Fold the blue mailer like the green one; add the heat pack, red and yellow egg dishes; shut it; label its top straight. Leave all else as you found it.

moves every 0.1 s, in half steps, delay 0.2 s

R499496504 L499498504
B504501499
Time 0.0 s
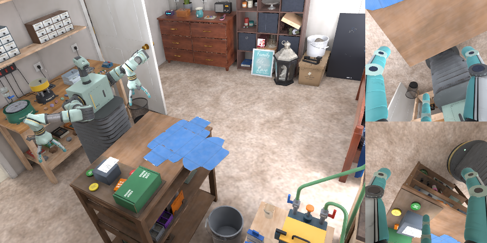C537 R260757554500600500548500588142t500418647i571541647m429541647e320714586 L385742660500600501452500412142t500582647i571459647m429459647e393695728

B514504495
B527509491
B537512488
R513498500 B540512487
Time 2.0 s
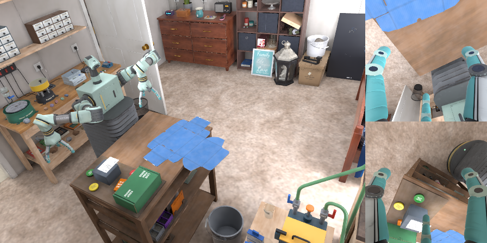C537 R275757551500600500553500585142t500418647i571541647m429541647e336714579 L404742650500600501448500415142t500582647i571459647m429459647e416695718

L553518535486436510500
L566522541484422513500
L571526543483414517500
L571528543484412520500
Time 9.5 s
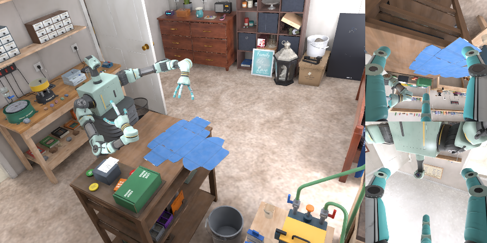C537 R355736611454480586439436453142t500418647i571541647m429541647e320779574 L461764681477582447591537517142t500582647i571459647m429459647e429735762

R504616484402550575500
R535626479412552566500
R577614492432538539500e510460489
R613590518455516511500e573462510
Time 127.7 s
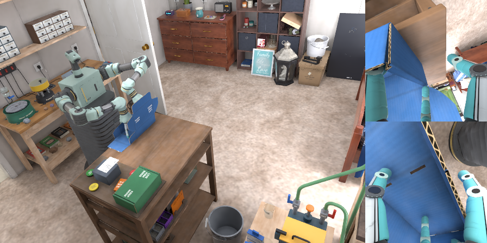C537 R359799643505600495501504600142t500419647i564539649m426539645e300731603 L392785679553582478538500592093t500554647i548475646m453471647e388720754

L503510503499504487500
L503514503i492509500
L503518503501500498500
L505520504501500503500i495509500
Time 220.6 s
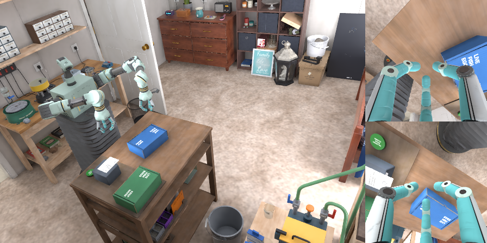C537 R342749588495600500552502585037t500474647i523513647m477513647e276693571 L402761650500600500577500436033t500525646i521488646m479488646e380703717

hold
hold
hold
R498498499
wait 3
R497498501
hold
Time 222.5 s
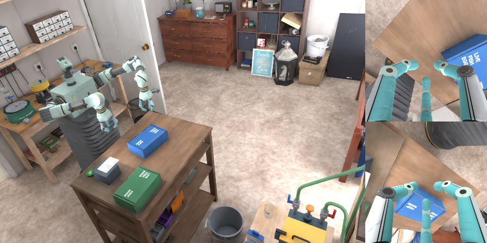C537 R346753596503598518544482588037t500473647i523513646m477513647e275697569 L402761650500600500577500436036t500526647i522487646m477487647e380703717

R521496559540492478500e498538482
R522488561542494477500e496542482
R524478562546498474500e492544480
R525470560548502473500e491548479
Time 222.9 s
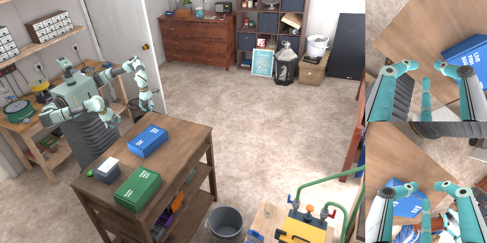C537 R351752609515588544535453581037t500473647i523513646m477513647e274705565 L402761649500600500577500436036t500526647i522487646m477487647e380702717

R526460556553504473500e488548481
R527448548555508471500e486552480
R526438539557512472500e484556479
R526428527559518473500e478556479
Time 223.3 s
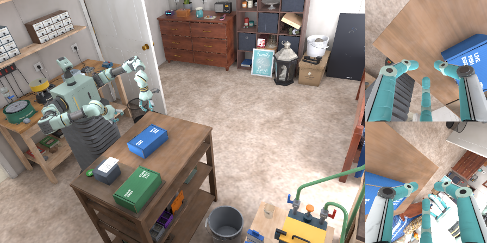C537 R357745620530565570525424560037t500473647i523513646m477513647e271713561 L402761650500600500577500436036t500526647i522487646m477487647e380703717

R527422512561524473500e477556481
R528416493562530476500e473558481
R529414472563534479500e472560483
R529418451564538483500e469560485
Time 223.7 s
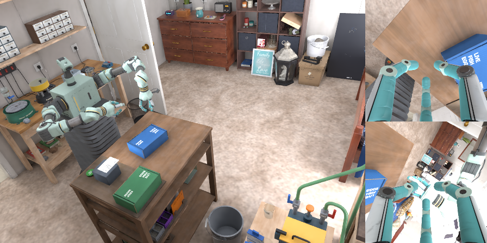C537 R363730623550528582517404523037t500473647i523513646m477513647e266723557 L402761649500600500577500436036t500526647i522487646m477487647e380703717

R526426431564542487500e467560486
R522436412565546492500e466560488
R518454398563548497500e467560490
R517476391561548503500e468562495
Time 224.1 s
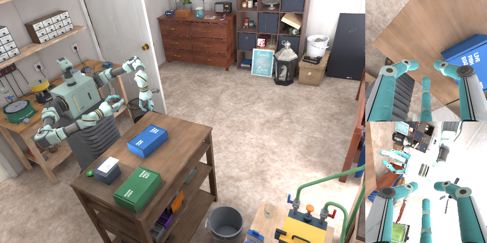C537 R369714611571491570508403478037t500473647i523513646m477513647e259733554 L402761649500600500577500436036t500526647i522487646m477487647e380702717

R516496393556548510500
R514508405550546514500
R515526425538544518500
R516530446527540520500e501526503
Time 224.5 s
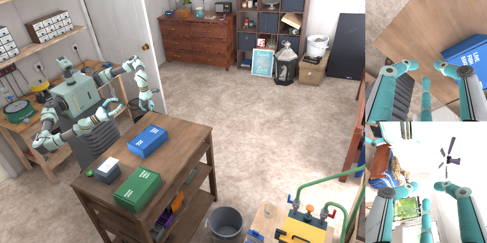C537 R373712589589475537501418443037t500473647i523513646m477513647e253742553 L402761649500600500577500436036t500526647i522487646m477487647e380702717

R516530461516538521500
R512536473511536523500
R505536474508536524500
R499540474506534525500e514504503
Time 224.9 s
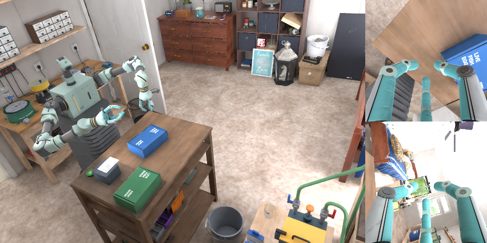C537 R376718580598483514496426433037t500473647i523513646m477513647e252746553 L402761649500600500577500436036t500526647i522487646m477487647e380702717

R492544476503534527500e516508504
R486548480502532529500e516508504
R481546482500530530500e516504504
R476548483498528529500e517504506
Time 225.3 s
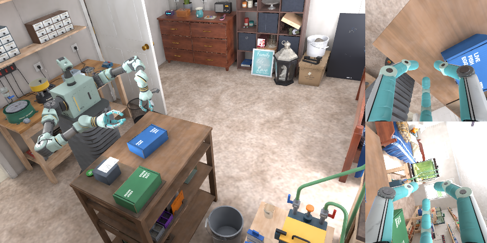C537 R376727574600499491494427432037t500473647i523513646m477513647e254747554 L402761649500600500577500436036t500526647i522487646m477487647e380703717

R469550485495528530500e515508506
R465548485495526530500e515508506 L499498502
R461546486493524531500e510504502
R458542487491524531500e512504502
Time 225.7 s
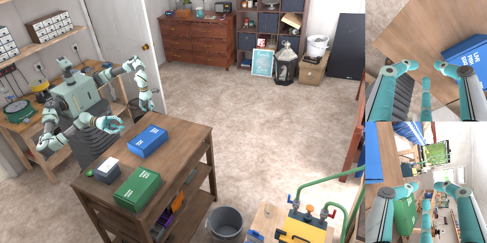C537 R371737570595518473495425434037t500473647i523513646m477513647e256747554 L402761649500600500577500436036t500526647i522487646m477487647e380702717

R455538488489522530500e510506502
R453534489490520528500e511508504
R453530489488518527500e509508503
R455522490487516525500e509506503
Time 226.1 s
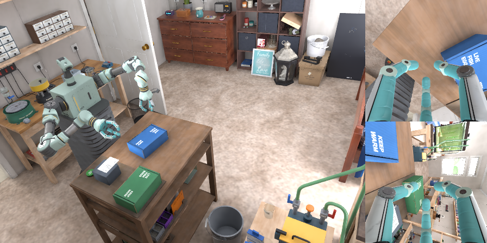C537 R363746567585534459501421439037t500473647i523513646m477513647e258748554 L402761649500600500577500436036t500526647i522487646m477487647e380703717

R457518490485514524500e509506503
R458514493484512522500e508504503
R460508494484510522500e509506503
R462506494484510520500e509506503
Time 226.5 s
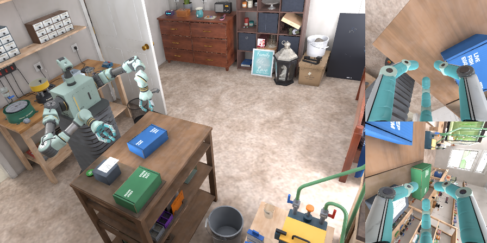C537 R353752564573543446510416447037t500473647i523513646m477513647e259750555 L402761649500600500577500436036t500526647i522487646m477487647e380703717

R466502494483508517500e508506503
R470500495484506515500e506504502
R471498498484506513500e506506502
R475494497487504512500e511506506
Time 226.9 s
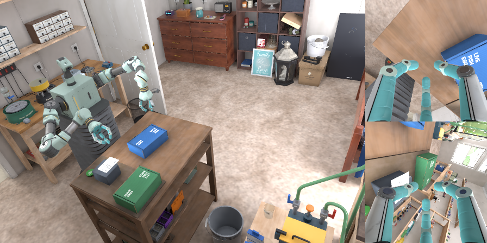C537 R347753563565544439516413454037t500473647i523513646m477513647e259750555 L402761649500600500577500436036t500526647i522487646m477487647e380703717

R479492499487504512500e509508503
R481494499488502510500e509506505
R483494500491502507500e507504505
R485494499492502505500
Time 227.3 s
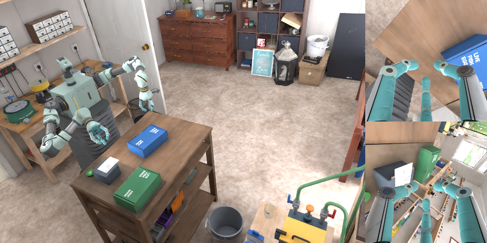C537 R342753562560544433523411462037t500473647i523513646m477513647e260751556 L402761649500600500577500436036t500526647i522487646m477487647e380703717

R489492500492502504500
R491492501494502504500
hold
hold
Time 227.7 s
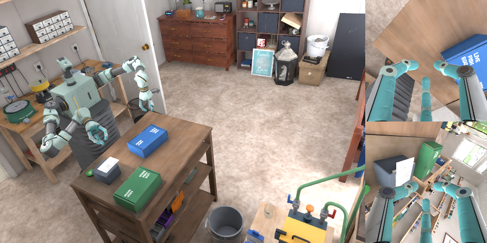C537 R340752561558542430526409467037t500473647i523513646m477513647e260751556 L402761649500600500577500436036t500526647i522487646m477487647e380703717

hold
hold
hold
R498496506
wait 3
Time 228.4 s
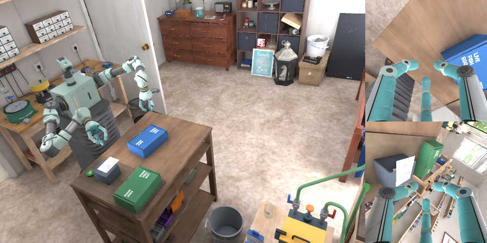C537 R340752561557543430527410467037t500473647i523513646m477513647e260750556 L402761649500600500577500436036t500526647i522487646m477487647e380703717

R499516504
R499538502
R499562502
R499574502498498499500
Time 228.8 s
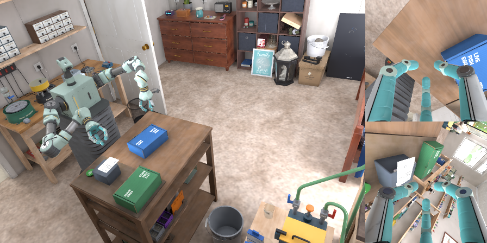C537 R340754561557543430527410467037t500473647i523513646m477513647e260751556 L402761649500600500577500436036t500526647i522487646m477487647e380703717

R501582503
R501584503
R504574500
R507562494
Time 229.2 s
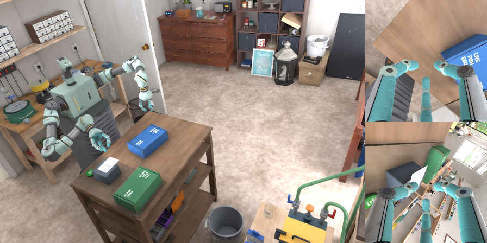C537 R340770561558542430527409467037t500473647i523513646m477513647e256763558 L402761649500600500577500436036t500526647i522487646m477487647e380703717

R515536482
R522514474
R526500469
R524498470
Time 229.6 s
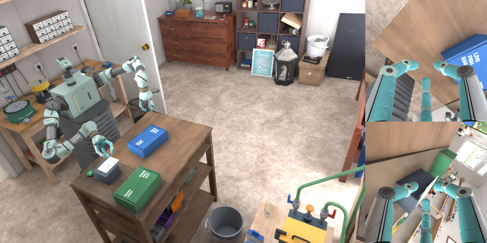C537 R343779558558542430527409467037t500473647i523513646m477513647e254766558 L402761649500600500577500436036t500526647i522487646m477487647e380703717

R516500478
R511500487
hold
hold
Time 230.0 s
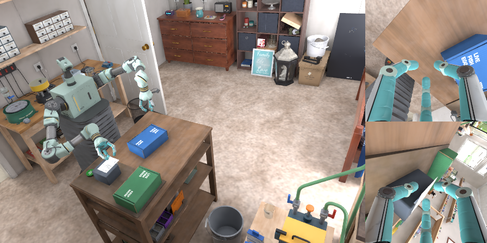C537 R347780553558542430527409467037t500473647i523513646m477513647e254765558 L402761649500600500577500436036t500526647i522487646m477487647e380703717

hold
Rt500505500i497498500m504498500
Ri496498500m504497500
Rt500505500i496498500m504497500
Rt500505500i496498500m504497500
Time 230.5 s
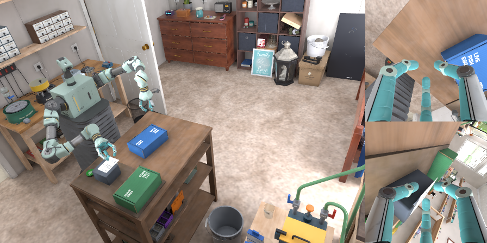C537 R348780553558542430527409467032t500477647i521512647m479512647e254765558 L402761649500600500577500436036t500526647i522487646m477487647e380703717

Rt500505500i496498500m505498500
Rt500505500i496498500m505498500
Rt500505500i496498500m505498500
Rt500505500i496497500m505497500
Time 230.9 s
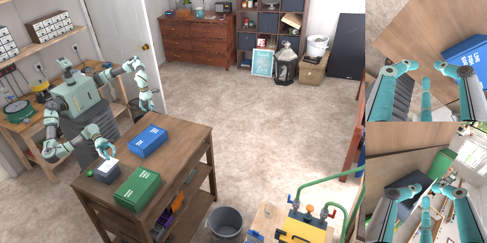C537 R348780553558542430527409467021t500483647i517510647m484509647e254765558 L402761649500600500577500436036t500526647i522487646m477487647e380703717

Rt500505500i496497500m505497500
Rt500505500i496497500m505497500
Rt500505500i495498500m505497500
R499498502t500505500i495498500m505496499
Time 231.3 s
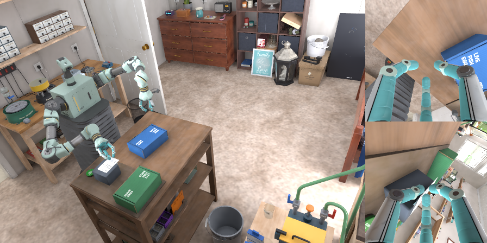C537 R347780553558542430527409467011t500488647i513507647m488507647e254765558 L402761649500600500577500436036t500526647i522487646m477487647e380703717

Rt500506500i495498500m506495499
Rt500502499i499499499m503497498
Rt500506496i493495495m508493494
Rt500510493i487492491m514489490
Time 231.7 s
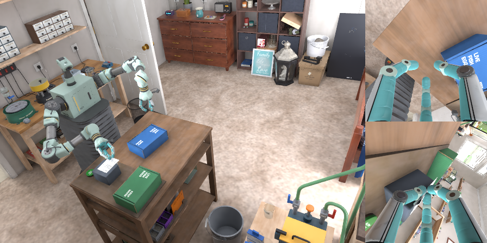C537 R347780553558542430527409468004t500492648i510506648m492507648e254765558 L402761649500600500577500436036t500526647i522487646m477487647e380703717

Rt500513492i483490489m516488488
hold
R497498501
R497492501
